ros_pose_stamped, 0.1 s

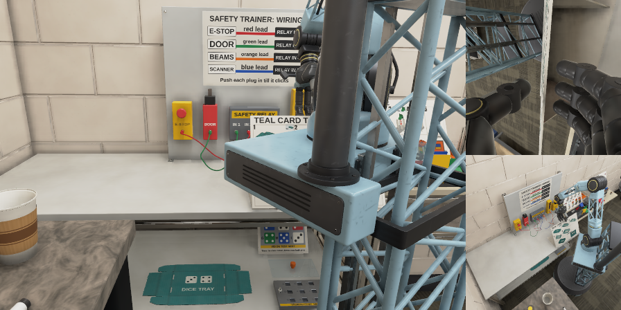R 381 -261 270, -42 27 -87, 73 -47 -50, 31, tips 0 -29 175, 30 25 178, 0 26 178, -30 26 178. Camera -358 591 474, 77 -56 -30, -58 -81 1
pose: {position: {x: 0.3809, y: -0.2605, z: 0.2698}, orientation: {x: -0.847, y: -0.463, z: 0.125, w: 0.228}}
gripper: {position: 0.0310}
thumb: {thumb_x: 0.0000, thumb_y: -0.0287, thumb_z: 0.1754}
index: {index_x: 0.0303, index_y: 0.0246, index_z: 0.1780}
middle: {middle_x: 0.0000, middle_y: 0.0256, middle_z: 0.1778}
ring: {ring_x: -0.0303, ring_y: 0.0257, ring_z: 0.1778}

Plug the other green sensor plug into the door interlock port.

pose: {position: {x: 0.3721, y: -0.2545, z: 0.2526}, orientation: {x: -0.848, y: -0.463, z: 0.124, w: 0.227}}
gripper: {position: 0.0284}
thumb: {thumb_x: 0.0000, thumb_y: -0.0269, thumb_z: 0.1754}
index: {index_x: 0.0303, index_y: 0.0232, index_z: 0.1781}
middle: {middle_x: 0.0000, middle_y: 0.0246, middle_z: 0.1778}
ring: {ring_x: -0.0303, ring_y: 0.0247, ring_z: 0.1778}
